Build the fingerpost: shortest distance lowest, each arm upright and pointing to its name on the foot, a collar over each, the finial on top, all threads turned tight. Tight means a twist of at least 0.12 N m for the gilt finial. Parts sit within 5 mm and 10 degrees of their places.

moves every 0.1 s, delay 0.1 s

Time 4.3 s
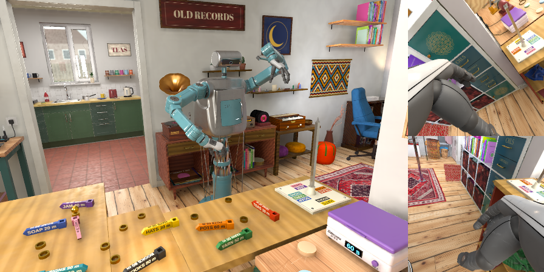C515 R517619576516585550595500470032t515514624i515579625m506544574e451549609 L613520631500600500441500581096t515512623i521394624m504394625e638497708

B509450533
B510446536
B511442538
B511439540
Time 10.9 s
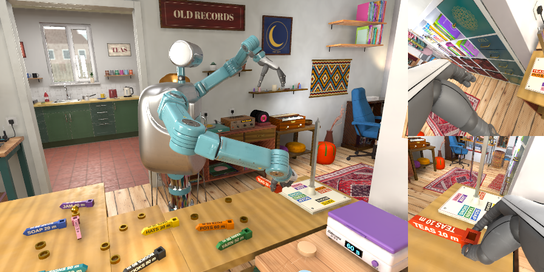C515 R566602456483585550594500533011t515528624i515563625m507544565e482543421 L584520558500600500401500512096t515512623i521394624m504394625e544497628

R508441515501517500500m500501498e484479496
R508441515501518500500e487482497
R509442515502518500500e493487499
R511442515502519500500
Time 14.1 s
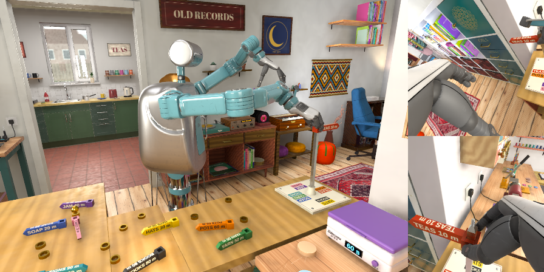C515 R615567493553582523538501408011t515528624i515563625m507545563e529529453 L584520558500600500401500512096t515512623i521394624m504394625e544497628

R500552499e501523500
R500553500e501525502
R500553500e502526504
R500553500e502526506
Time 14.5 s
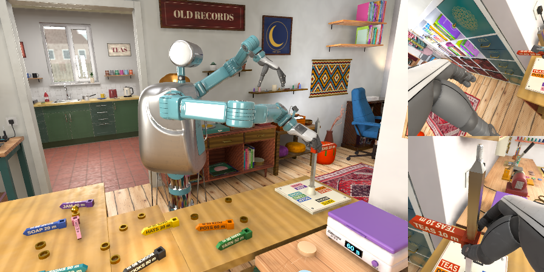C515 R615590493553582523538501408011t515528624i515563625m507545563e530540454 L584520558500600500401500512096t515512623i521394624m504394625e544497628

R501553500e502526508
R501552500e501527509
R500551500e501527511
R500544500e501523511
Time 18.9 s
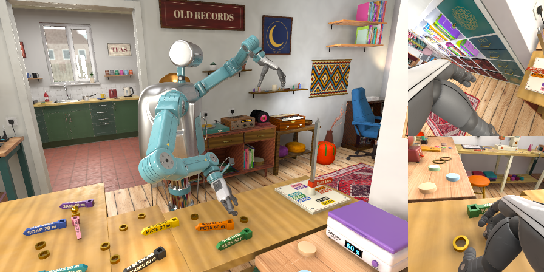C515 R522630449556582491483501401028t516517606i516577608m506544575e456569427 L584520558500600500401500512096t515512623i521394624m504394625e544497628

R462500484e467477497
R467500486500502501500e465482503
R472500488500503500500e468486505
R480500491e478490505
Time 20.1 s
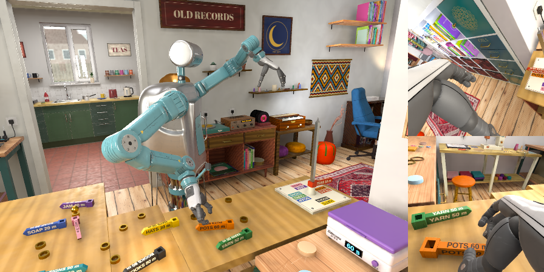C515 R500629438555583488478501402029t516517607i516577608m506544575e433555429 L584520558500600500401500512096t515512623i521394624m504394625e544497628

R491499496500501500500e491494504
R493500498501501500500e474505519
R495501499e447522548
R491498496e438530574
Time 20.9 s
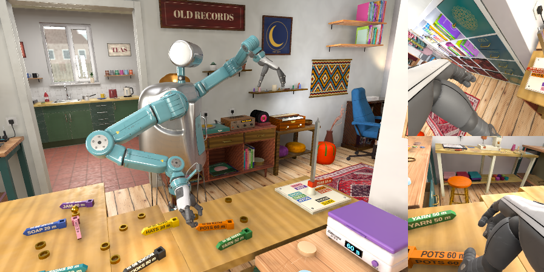C515 R489627433554583488477501403029t516517607i516577608m506544575e401563468 L584520558500600500401500512096t515512623i521394624m504394625e544497628

R471495488e488505567
R460496484500499500500e494503572
R448497480500497501500e500501570
R441499480499496501500e503498556
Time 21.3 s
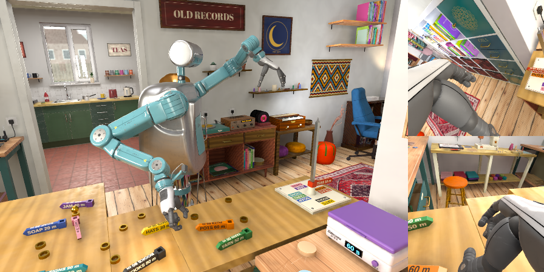C515 R473625425554583489479501402029t516517607i516577608m506544575e396564496 L584520558500600500401500512096t515512623i521394624m504394625e544497628

R440501481499495500500e504497536
R444504482500495500500e503499519
R449505484500494500500e501499507
R452507486499494500500e500500499
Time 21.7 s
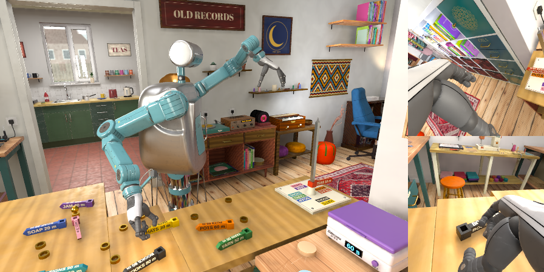C515 R449627417555583493486501401029t516517607i516577608m506544575e396563506 L584520558500600500401500512096t515512623i521394624m504394625e544497628

R452507487499494501500e499500494
R452508487500494501500e498501488
R453508486500493500500e498502483
R458506487499494500500e498502482
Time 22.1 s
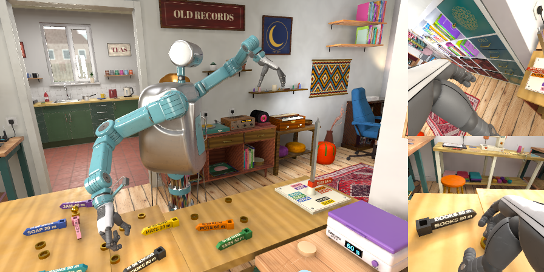C515 R428630410555584498495501400029t516517607i516577608m506544575e396563501 L584520558500600500401500512096t515512623i521394624m504394625e544497628

R470504491499496500500e500504487
R482503495500497500500e503509493
R492501498e503507497
hold
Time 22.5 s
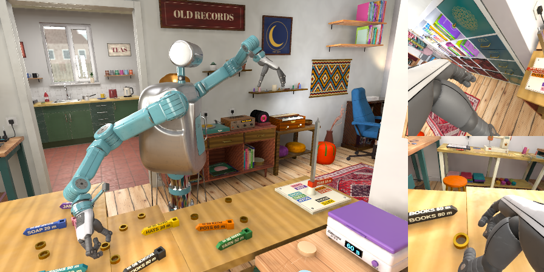C515 R419631407555583500499500400029t516517607i516577608m506544575e397566497 L584520558500600500401500512096t515512623i521394624m504394625e544497628

hold
hold
R504503499500500501500t500501500i500499500
R509507498t500503500i500497499m500500499e504508500
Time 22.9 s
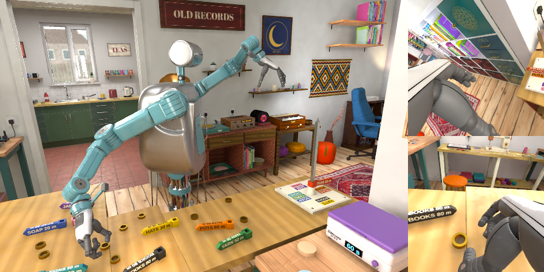C515 R420632407555584500499500400029t516517607i516577608m506544575e397566497 L584520558500600500401500512096t515512623i521394624m504394625e544497628

R514511496t500501500i500499500e507514499
R517515495e507514497
R514517496500500501500
R509516498t501502500i501497500
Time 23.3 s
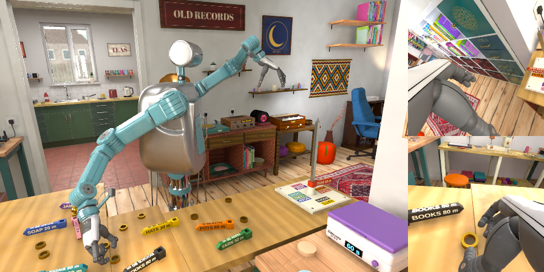C515 R426638405554584500499500400027t516518607i516576608m506544574e399572496 L584520558500600500401500512096t515512623i521394624m504394625e544497628

R504512500t501505500i501495500m500500501
R502508500
Ri500495500
Ri500495500
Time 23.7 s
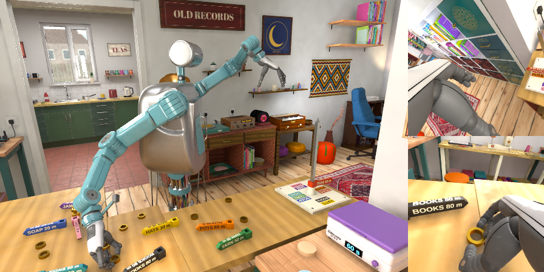C515 R427641405554584500499500400020t517522606i517570608m506544575e401574495 L584520558500600500401500512096t515512623i521394624m504394625e544497628

Ri500495500
Rt499496500i500495500
Ri501495500
Ri501495500
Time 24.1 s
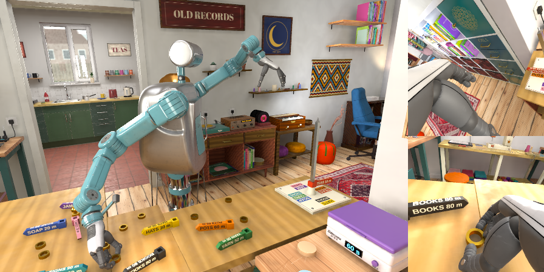C515 R427641405554584500499500400019t517521606i517565608m506544575e401574495 L584520558500600500401500512096t515512623i521394624m504394625e544497628

Ri501495500
Ri500495500
Rt500502500i500498499m500500499
Rt500505499i500497497m500500497
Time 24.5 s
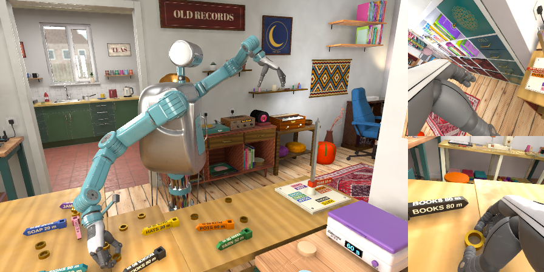C515 R427641405554584500499500400019t517519606i518561608m506544574e401574495 L584520558500600500401500512096t515512623i521394624m504394625e544497628

R500500500t500508498i501495496
R500493500t500506498i501495497m500500497
R501483499t499501499i501496498m500500497
R503472499t499499499i501496498m500500497e493486506
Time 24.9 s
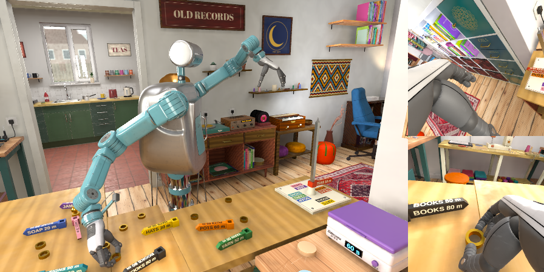C515 R427638405554584500499500400016t517523607i518564608m506544571e399572496 L584520558500600500401500512096t515512623i521394624m504394625e544497628

R509464498m500500497e492484505
R525464494m500500497e496492502
R544468489t500502499i501496498m500500497e505510498
R556473485500501499500t500503499i501495498m500500497e513525492
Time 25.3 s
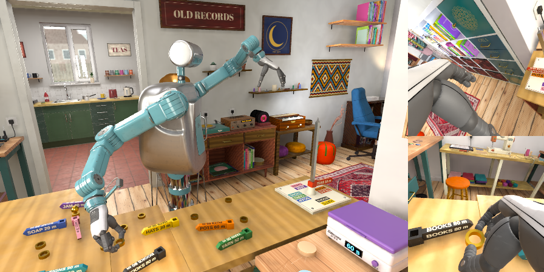C515 R438623403554584500500500400017t517521606i518563607m506544567e398569497 L584520558500600500401500512096t515512623i521394624m504394625e544497628

R559477483t500504499m500500497e514526483
R560481483t500504499i501494498
R561484484t500505499i501493497m500501498
R563484488
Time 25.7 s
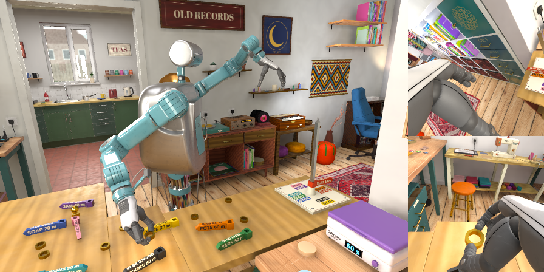C515 R464615397554584499498500400016t517523607i518564608m506544564e405579487 L584520558500600500401500512096t515512623i521394624m504394625e544497628

R564484491i501492496
R564484495499498500500t499503497
R564484499499497500500
R563484504500496500500
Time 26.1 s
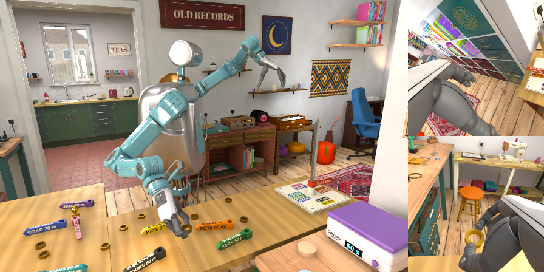C515 R492608396554584500501499400016t518524607i518564608m506545563e416588472 L584520558500600500401500512096t515512623i521394624m504394625e544497628

R563483508500496500500
R562483513500495500500
R561484516500494499500
R561483519500493499500e535500465
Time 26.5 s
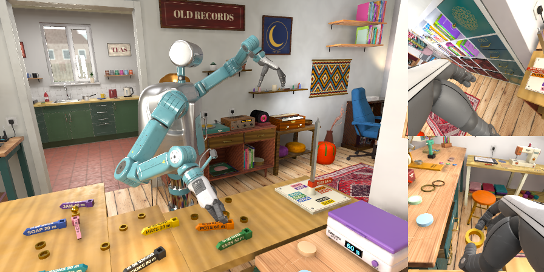C515 R518601403554584504508499400016t518524607i518564608m506545563e431592458 L584520558500600500401500512096t515512623i521394624m504394625e544497628

R560482521500492500500
R558479521500491500500
R557476519500491500500
R556471517501490500500
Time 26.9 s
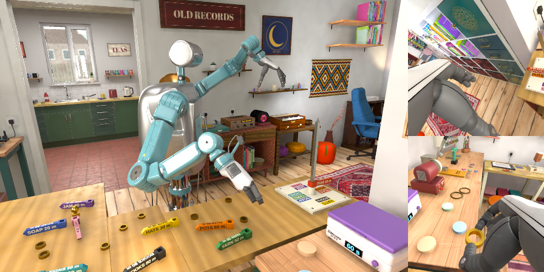C515 R543592413553584510520499402016t518524607i518564608m506545563e449589444 L584520558500600500401500512096t515512623i521394624m504394625e544497628

R555466515501489500500
R551460511500488499500e545469468
R548455508500486499500
R544451508500485499500
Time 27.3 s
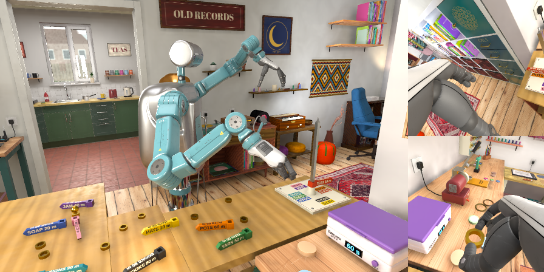C515 R565576419550584519536499407016t518524607i518564608m506545563e470576431 L584520558500600500401500512096t515512623i521394624m504394625e544497628

R542450510500485499500
R542454519500484499500
R543460529501482499500
R542469540501482499500
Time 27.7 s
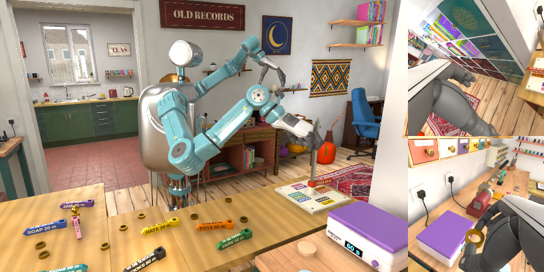C515 R582556428544584530556500417016t518524607i518564608m506545563e490563428 L584520558500600500401500512096t515512623i521394624m504394625e544497628

R541476548500483499500
R538483553500484499500
R535488555500484499500
R532493557500485499500
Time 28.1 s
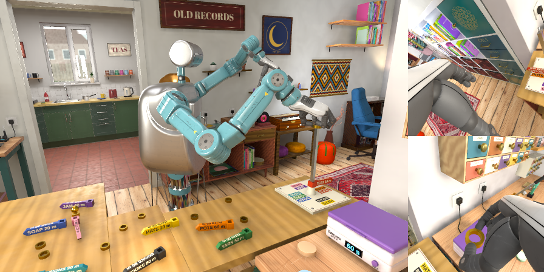C515 R597549451536584540575500434016t518524607i518564608m506545563e509559437 L584520558500600500401500512096t515512623i521394624m504394625e544497628

R531495558500486499500
R531497559501486499500
R530497558501486500500e530491527
R528498554500487500500
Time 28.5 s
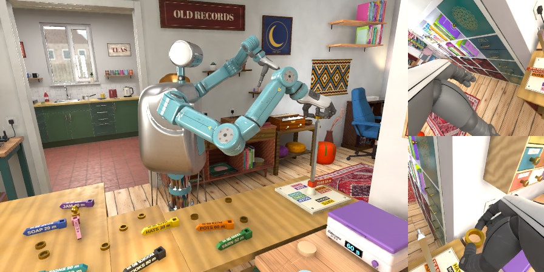C515 R608547477527584547587500451016t518524607i518564608m506545563e523556449 L584520558500600500401500512096t515512623i521394624m504394625e544497628

R525498549500489499500
R519499537500491499500
R512498523500494500500t498502498i501493497
R505499510t498501498m500500499
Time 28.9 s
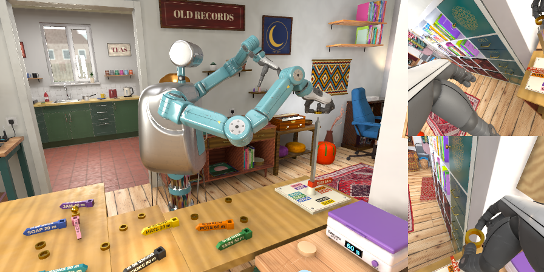C515 R616546493520584550593500463016t517524607i518564608m506545563e530553459 L584520558500600500401500512096t515512623i521394624m504394625e544497628

R501500503t497499499i500496498
Rt498499499i500495498m500500501
hold
R501501500t500500499
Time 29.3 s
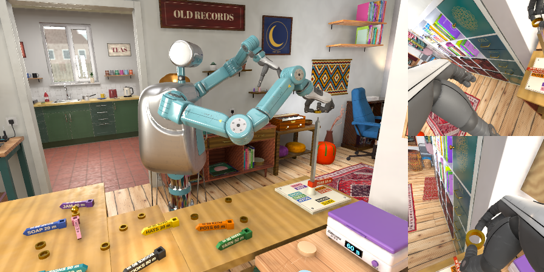C515 R616546494520584550593500463017t515522606i518563608m506545564e530553460 L584520558500600500401500512096t515512623i521394624m504394625e544497628

R502506499501500499500
R502513498
R501518498501500500500
R501519499
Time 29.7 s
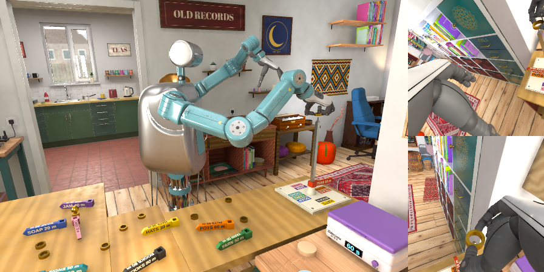C515 R617551494521584551593500463018t515521606i518562608m506545564e529556459 L584520558500600500401500512096t515512623i521394624m504394625e544497628

R500519500
R500520500
R500526500t501502500i501498499m500499501
R500534500
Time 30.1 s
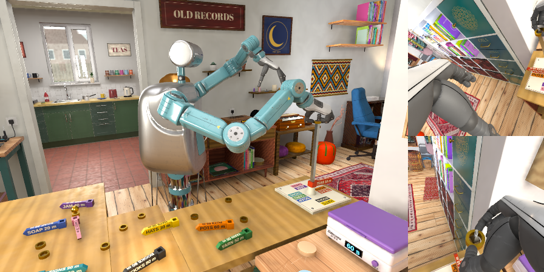C515 R617561494521583551593500463018t516521606i518562608m506545564e527562459 L584520558500600500401500512096t515512623i521394624m504394625e544497628

R500543500
R500550500
R500554500
R500554500e485522501
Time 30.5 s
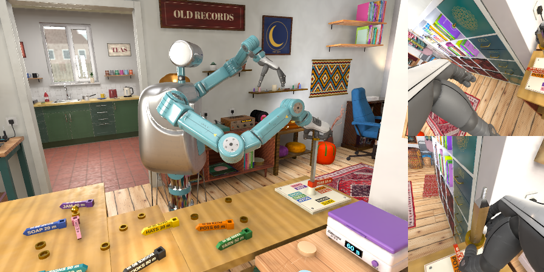C515 R617581494520583551593500463017t516522606i518563608m506544565e521572459 L584520558500600500401500512096t515512623i521394624m504394625e544497628

R500554501e486520502
R500554500
R500555501
R501553500
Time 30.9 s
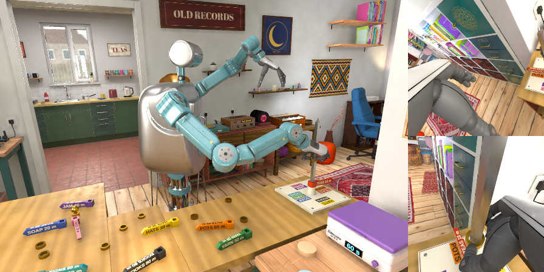C515 R617604494520583551593500463017t516522606i518563608m506544565e515581460 L584520558500600500401500512096t515512623i521394624m504394625e544497628

R500546500
R500538500t500500499
R500527500t500500499i500499500
R500518500t500499500i500501500
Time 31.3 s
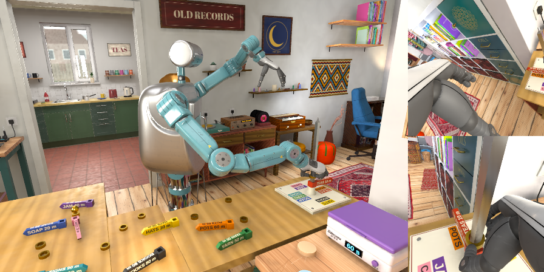C515 R617621494520583551593500463017t516522606i518563608m506544565e513585464 L584520558500600500401500512096t515512623i521394624m504394625e544497628

R500508501
R500502501t500498501i500502500
R500497500t499497501i500503500
R500494500t498495501i499507500m500500501
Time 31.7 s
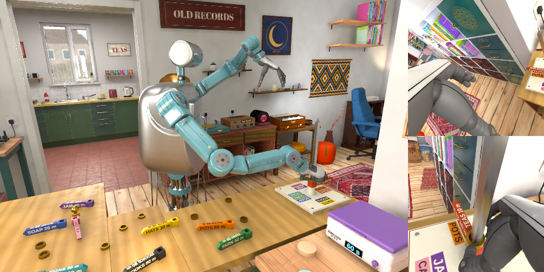C515 R617623494520583551593500463020t516520607i518565608m506544565e513586464 L584520558500600500401500512096t515512623i521394624m504394625e544497628

R500490499t498493503i498512499m500499505
R500488499t500496501m500500506
R500491500t501500499m500500506
Rt501503498m500500505
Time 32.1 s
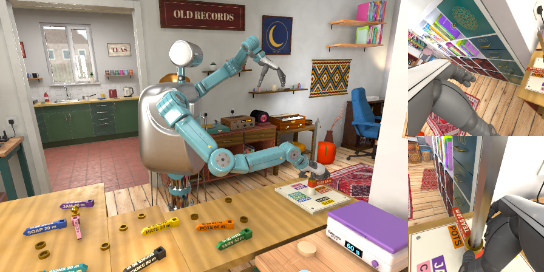C515 R617619494521583551593500463031t515514608i516577607m506544571e513585463 L584520558500600500401500512096t515512623i521394624m504394625e544497628

hold
Rm500500502
hold
Rt501499503i499502505
Rt502492512i498510514
Rt501482516i498521516
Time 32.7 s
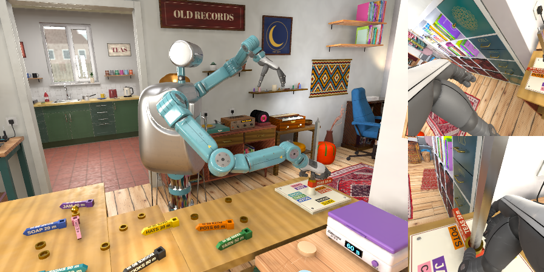C515 R617619494520583551593500463030t516516608i516579610m506543574e513585463 L584520558500600500401500512096t515512623i521394624m504394625e544497628

Rt500475513i500523511
Rt498478506i501514504
Rt499488501i501508500
Rt499495499
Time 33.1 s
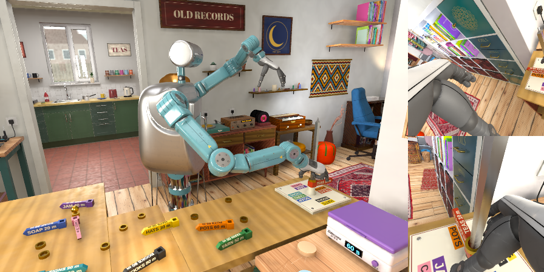C515 R617619494520583551593500463068t516490624i515603624m506543574e513585463 L584520558500600500401500512096t515512623i521394624m504394625e544497628

hold
R500499499t499502501i500497501 L500500501
R498496494t499508501i500491501 L500499506
R495491488t499513501i500487501 L501499514
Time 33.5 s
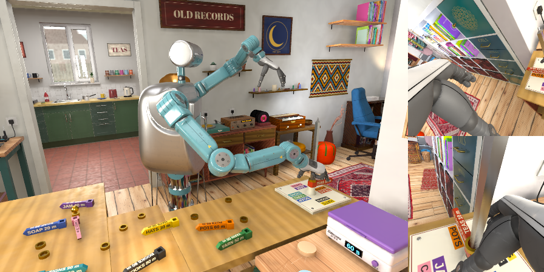C515 R617619494520584551593500463069t515489623i515603625m506543574e513585463 L584520558500600500401500512096t515512623i521394624m504394625e544497629

R488485476500499500500t500512501i500488500 L502498529
R481480466500497500500t500510501i500489500 L502497543
R472485460501491500500t500505499i500488500 L503495553
R464494459502484500500t500502498i500495500 L503495557e485509545
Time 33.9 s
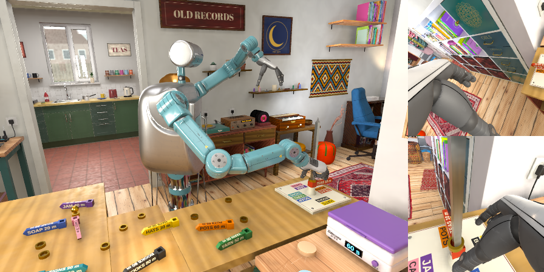C515 R611612482519583552594499466047t515504626i515587625m506543574e506582452 L584519573500600500401500512096t515512623i521394624m504394625e541501643

R457503462503480500500t500506499i500496500 L503495554e483507540
R452510467504479500500t500510500i500497500 L503496547
R452514475504480500500t500501500i500495500 L502497534
R456515483504481500500t500499500i500499500 L502498521
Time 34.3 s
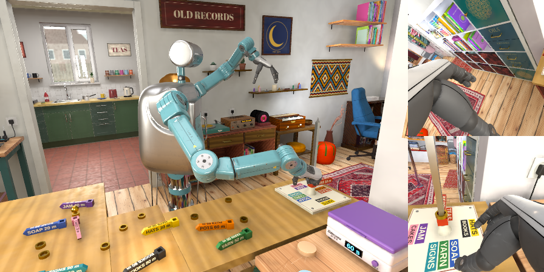C515 R593614466503581558600500494037t515510625i515581626m506543574e494580440 L584517594500600500401500512096t515512623i521394624m504394625e533504657

R467512491503485500500t500503500i500499500 L501499510
R479507495502490500500t500503500
R490504498501495501500t500504500
R496502499t500501500i500499500
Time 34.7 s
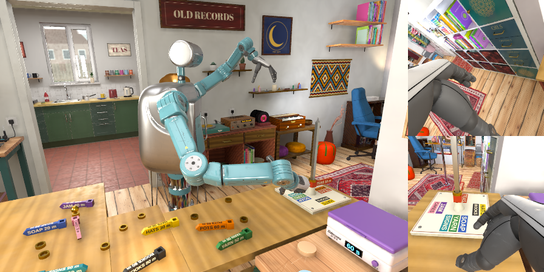C515 R580618462492579561599500513035t515512625i515579626m506543574e489580438 L584517598500600500401500512096t515512623i521394624m504394625e533505659

Rt501505499i501494499m500500499
R500500500500500500500t500500499i500500499m500500501
Rt500501500i500502500
Rm500500501 B499500496
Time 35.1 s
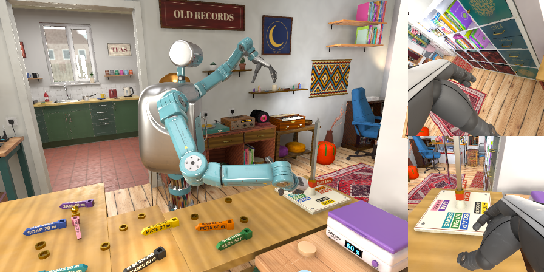C515 R580618462492579561599500514031t515514624i515576625m506543574e489580438 L584517598500600500401500512096t515512623i521394624m504394625e533505659

B497500490
B494500482
L499500500 B491499474
B488499466
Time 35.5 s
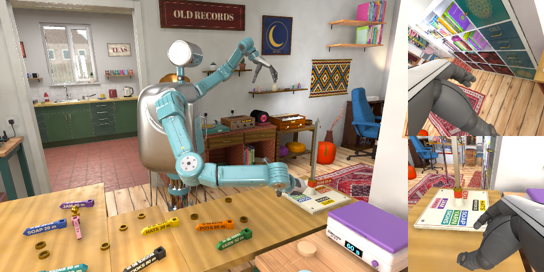C515 R574618458494579561600500510033t515514624i515580625m506543575e481580437 L584517593500600500401500516096t515512623i521394624m504394625e536505655

B486499459
B484500453
B482500447
B480500441
